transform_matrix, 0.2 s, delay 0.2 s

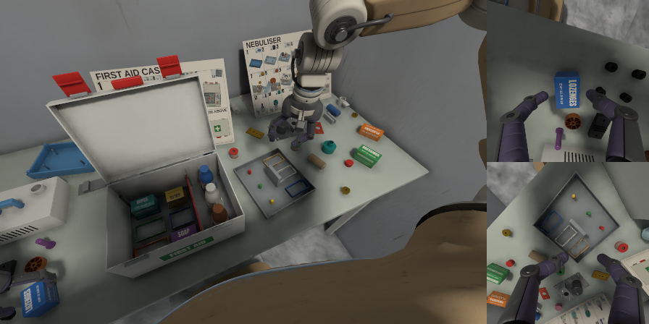R 377 -296 174, 0 0 -100, 65 76 0, 46, tips 0 -7 145, 0 56 147. L 282 400 54, 0 1 -100, -30 95 1, 61, tips 0 38 146, 0 -40 146. Base. Camera 87 -28 566, 56 -23 -79, -38 -92 0
right matrix: -0.762 0.648 -0.002 0.377 0.648 0.762 -0.001 -0.296 0.001 -0.002 -1.000 0.174; gripper: 0.046; thumb: 0.000 -0.007 0.145; index: 0.000 0.056 0.147
left matrix: -0.953 -0.302 -0.001 0.282 -0.302 0.953 0.008 0.400 -0.002 0.008 -1.000 0.054; gripper: 0.061; thumb: 0.000 0.038 0.146; index: 0.000 -0.040 0.146
base: 0.000 0.000 0.000

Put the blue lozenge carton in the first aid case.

right matrix: -0.762 0.648 -0.002 0.377 0.648 0.762 0.001 -0.296 0.002 -0.001 -1.000 0.174; thumb: 0.000 -0.006 0.146
left matrix: -0.954 -0.301 0.005 0.282 -0.301 0.954 0.007 0.400 -0.007 0.005 -1.000 0.038; gripper: 0.062; thumb: 0.000 0.040 0.146; index: 0.000 -0.039 0.146
